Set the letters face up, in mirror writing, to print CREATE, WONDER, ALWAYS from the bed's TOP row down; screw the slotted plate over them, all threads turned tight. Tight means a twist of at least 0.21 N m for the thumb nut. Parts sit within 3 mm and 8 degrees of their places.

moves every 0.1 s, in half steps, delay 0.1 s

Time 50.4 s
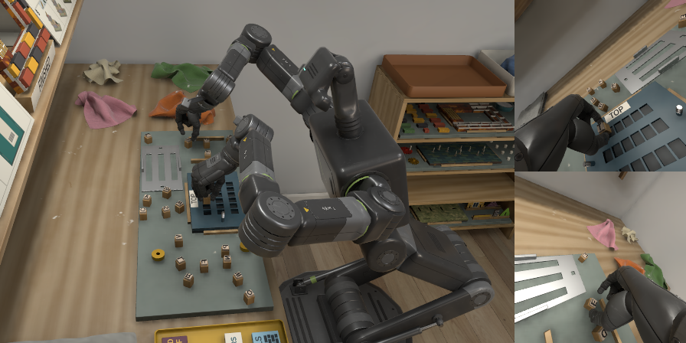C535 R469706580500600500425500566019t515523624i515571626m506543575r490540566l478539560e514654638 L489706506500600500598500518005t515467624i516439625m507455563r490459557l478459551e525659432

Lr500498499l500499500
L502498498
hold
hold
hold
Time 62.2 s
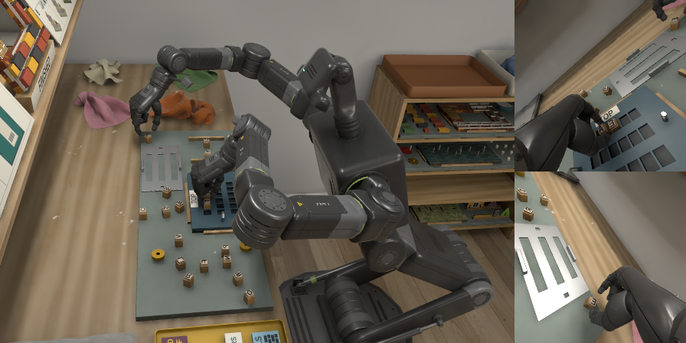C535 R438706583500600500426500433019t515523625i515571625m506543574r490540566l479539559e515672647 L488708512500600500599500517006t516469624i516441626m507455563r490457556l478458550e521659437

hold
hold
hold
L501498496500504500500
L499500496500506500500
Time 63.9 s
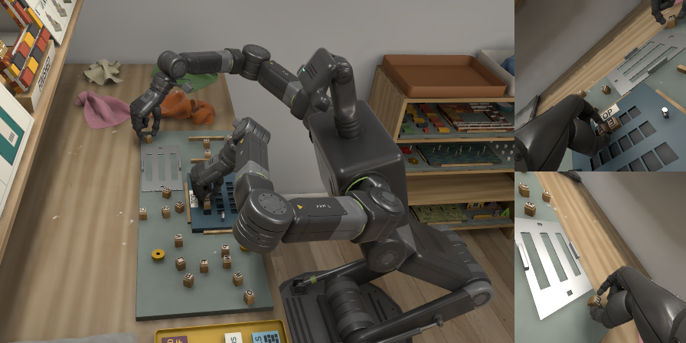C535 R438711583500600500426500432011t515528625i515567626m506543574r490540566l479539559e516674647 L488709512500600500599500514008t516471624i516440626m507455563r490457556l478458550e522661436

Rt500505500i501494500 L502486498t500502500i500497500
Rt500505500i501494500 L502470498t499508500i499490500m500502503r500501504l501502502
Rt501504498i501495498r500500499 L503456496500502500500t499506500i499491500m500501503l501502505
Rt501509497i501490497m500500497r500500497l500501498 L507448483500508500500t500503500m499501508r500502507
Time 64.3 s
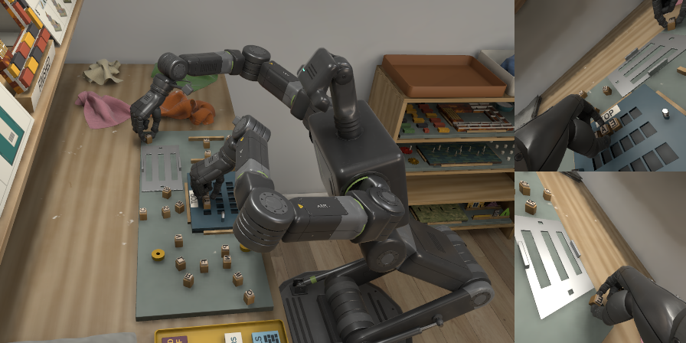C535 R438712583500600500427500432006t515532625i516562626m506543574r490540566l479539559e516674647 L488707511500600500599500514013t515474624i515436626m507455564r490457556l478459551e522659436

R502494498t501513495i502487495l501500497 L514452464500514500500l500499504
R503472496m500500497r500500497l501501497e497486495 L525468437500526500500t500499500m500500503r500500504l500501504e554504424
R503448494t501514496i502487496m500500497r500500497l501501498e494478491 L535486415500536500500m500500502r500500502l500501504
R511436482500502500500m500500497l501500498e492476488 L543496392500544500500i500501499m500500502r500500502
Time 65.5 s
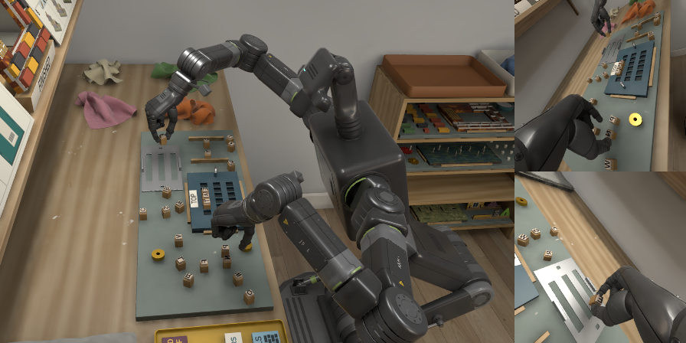C535 R455696556500600500415500447004t515533624i515561626m506544565r490541557l479541552e510662639 L509698458500600500579501439018t515477624i515430625m506457574r490460566l478461559e582679394

R573496387498524500500m500501498r500501499l500501499e460446414 L540522401498546500500
R572500389498524498500e460450402 L532536424498534500500
R570500391498524498500e465450386 L521540451498524500500
R570498391500522500500e473450377 L510528475
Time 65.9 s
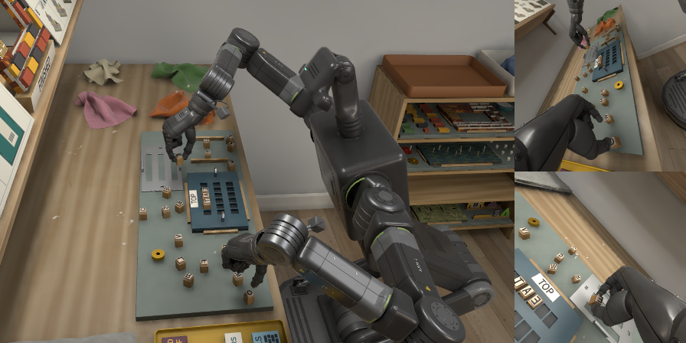C535 R470696533500600500408500461005t515533624i515561626m506545563r490542556l478542551e503652622 L517702437500600500558500418018t515477624i515430625m506457574r490460566l478461559e597682394

R570498391500522500500e481454369
R564496400498520500500e494458375 L502498502500500500500
R558500411498520500500e498472384
R544508435498514500500e500488411
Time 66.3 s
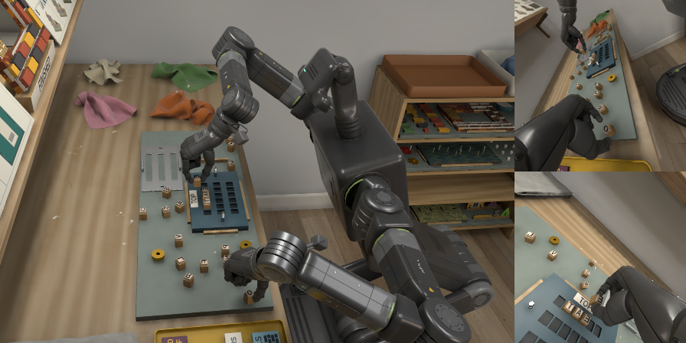C535 R484696511500600501403500475005t515533624i515561626m506545562r490542556l478542551e499642596 L518706434500600500553500415018t515477624i515430625m506457574r490460566l478461559e599683394

R530522457500510500500e497500435
R516534480e496506463
R507542495
R502538502 L502496502
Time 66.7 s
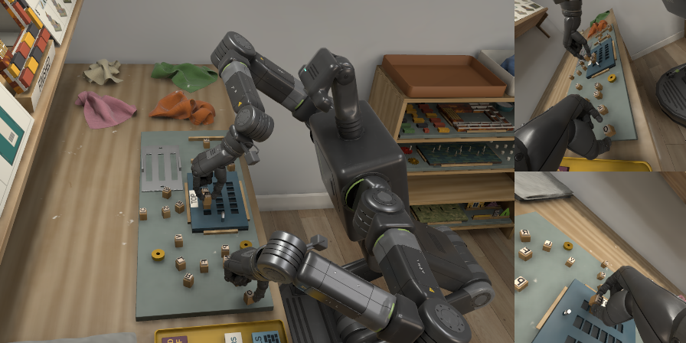C535 R490700500500600501401500483005t515533624i515561626m506545562r490542556l478542551e499641582 L518706434500600500553500415018t515477624i515430625m506457574r490460566l478461559e599682394

R502526502498500500500
R502512502
hold
hold
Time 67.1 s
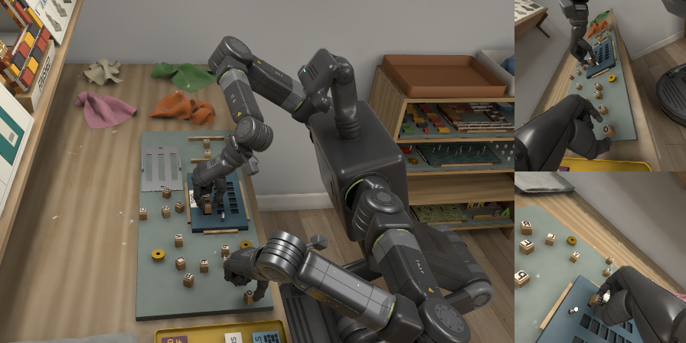C535 R490707500500600500401500483005t515533624i515561626m506545562r490542556l478542551e498643581 L518706434500600500553500415018t515477624i515430625m506457574r490460566l478461559e599683394

hold
hold
L501498504
R499498504 L501498506
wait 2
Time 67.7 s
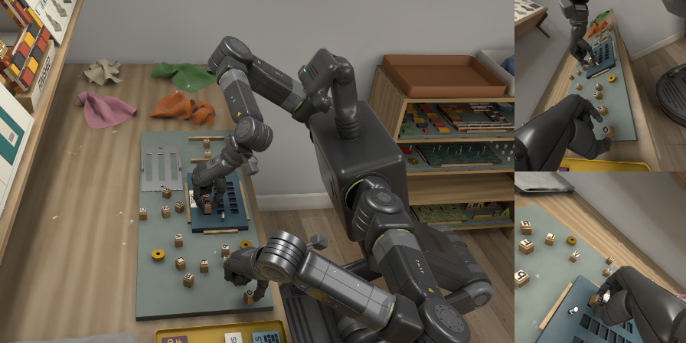C535 R490707501500600500401500483005t515533624i515561626m506545562r490542556l478542551e498644582 L518706434500600500553500415018t515477624i515430625m506457574r490460566l478461559e599683394

hold
R504500503
R503500505500502500500
R503502505
R502504502
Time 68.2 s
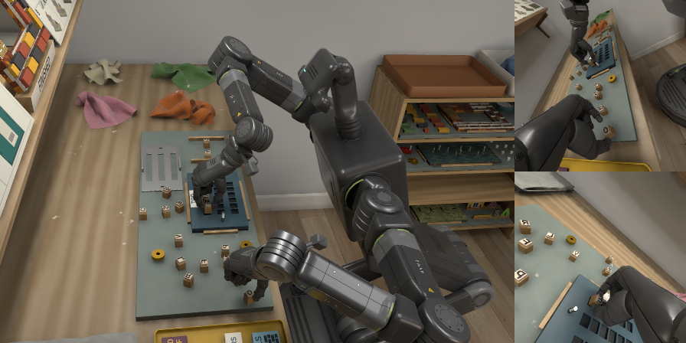C535 R490707501500600500401500484005t515533624i515561626m506545562r490542556l478542551e498644582 L518706435500600500553500415018t515477624i515430625m506457574r490460566l478461559e599683394

R502508500
R502508502t502513496i502486495r499501499
R502506502
hold
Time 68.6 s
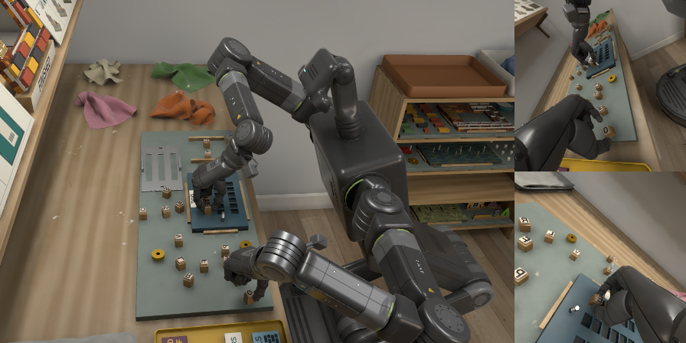C535 R490709501500600500401500484005t515533624i515561626m506545562r490542556l478542551e497644581 L518706434500600500553500415018t515477624i515430625m506457574r490460566l478461559e599683394

hold
hold
R502498502t501506498i501493498
R502500502500500502500t500499500i500499500
Ri500501500
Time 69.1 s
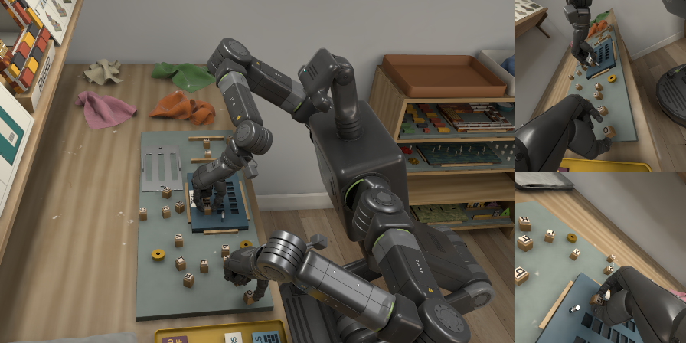C535 R490709501500600500401500484005t515533624i515561626m506545562r489543556l478542551e497645581 L518706434500600500553500415018t515477624i515430625m506457574r490460566l478461559e599683394

R502496502t500499500i500502500
R502492502t500498500i500502500
R502486502t500497500i499502500
R502472502t500492500i499508500m500499504r500499504l501498502
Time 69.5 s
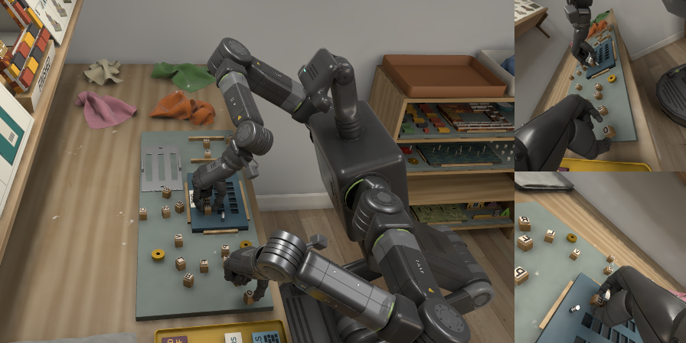C535 R490709501500600500401500484008t515531624i515563626m506545562r489543556l478542551e497644581 L518706434500600500553500415018t515477624i515430625m506457574r490460566l478461559e599683394

R498456502i500507500r500499503l501498503
R478448498t500495500m500499508r500498507l501498506
R452450496r500499504l500500504
R412466491500498500500m500500503l500500503e495508503
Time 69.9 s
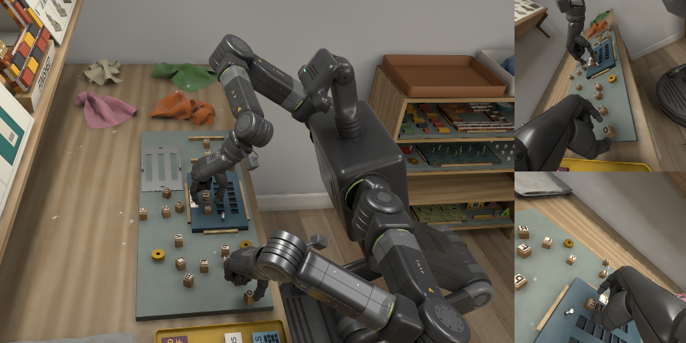C535 R489702501500600500401500484019t515523624i515570626m506544567r490541560l479540554e498642583 L518706434500600500553500415018t515477624i515430625m506457574r490460566l478461559e599683394

R380488489m500500502r500500502l500500502e486524498
R364510486500498500500m500500502e480538488
R366524487r500500502l500500502e478544476
R394536489500496502500m500500502r500500502e480544476
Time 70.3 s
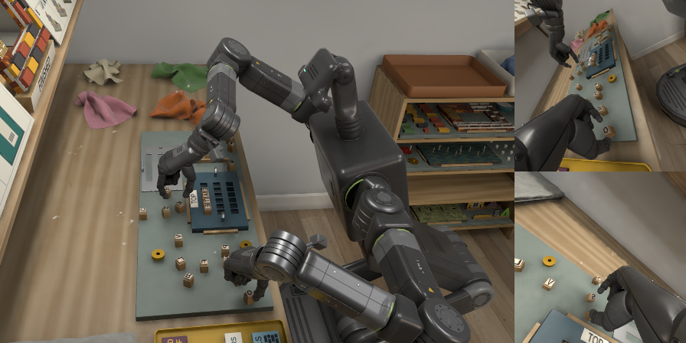C535 R467698498500600500402500483019t515523624i515571626m506543571r490541563l478539558e496646582 L518706435500600500553500415018t515477624i515430625m506457574r490460566l478461559e599683394

R426540493m500500502l501500501e485538481
R464530496
Rr500500501
R502498502
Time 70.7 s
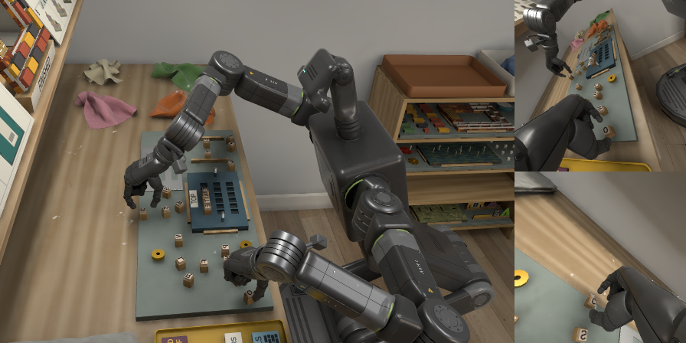C535 R450706496500600501402501481019t515523624i515571626m506543574r490541565l479539559e493653578 L518706434500600500553500415018t515477624i515430625m506457574r490460566l478461559e599683394

hold
hold
R502518502t500505500i500493499
R504532503
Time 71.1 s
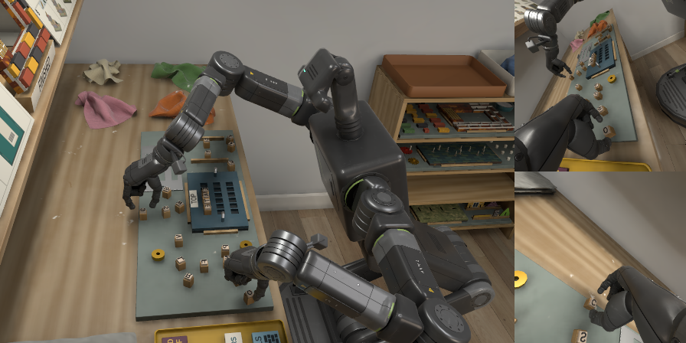C535 R450706496500600500402500481019t515523624i515571626m506543574r490541566l479539559e493653579 L518706435500600500553500415018t515477624i515430625m506457574r490460566l478461559e599683394

R504532503t500505500
R502516502t500505500i500496500
Rt500504500i500496500 L502496502
Rt500504500
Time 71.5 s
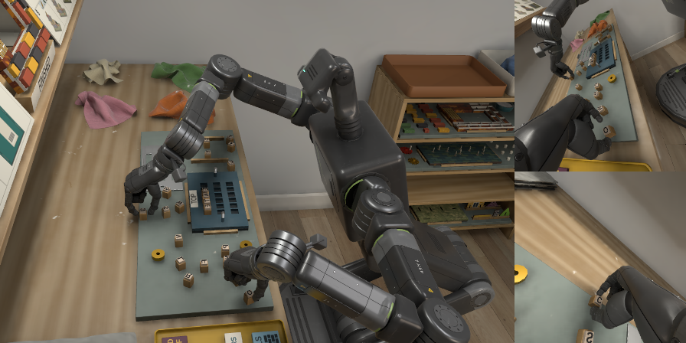C535 R450711496500600500402500481010t515529624i515564625m506543574r490541566l479539559e492656579 L518706434500600500553500415018t515477624i515430625m506457574r490460566l478461559e599683394

Rt500505500i500496500
Rt500501500i500499500
Rt501505498i501494498m500500499r500500499
R502494502t501510496i502490496m500500497r500500497l500500497
R502474502t501513496i502488496
